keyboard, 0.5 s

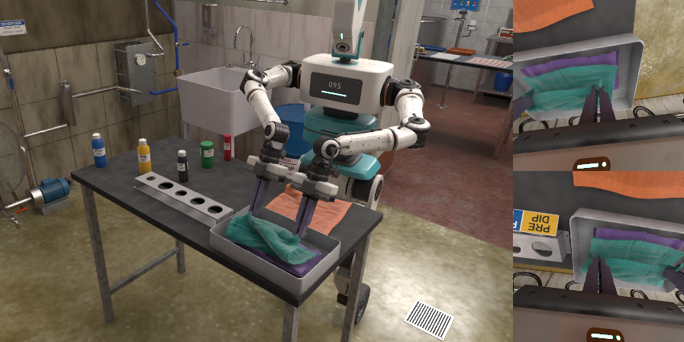R 13 699 1104, -25 92 -31, 77 0 -63, 4. L 146 698 993, -26 91 -31, 77 0 -64, 6. Base. Camera 791, 1 45 89, 100 -3 0

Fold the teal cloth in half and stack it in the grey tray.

R> d14 f31 i2 l2 x3 L> d14 f32 w1 i2 l1
